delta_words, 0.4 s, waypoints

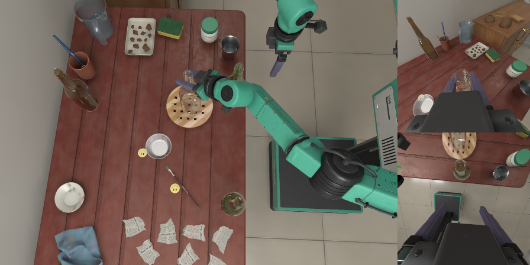R 210 787 430, 0 100 0, 4 0 100, 80. L -55 843 401, -62 61 49, 62 0 78, 30. Camera 1080, -1 97 26, 100 1 0

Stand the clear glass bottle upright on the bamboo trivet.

R left 1 down 1 tipaway 0 L left 1 up 1 tipaway 0 close 30
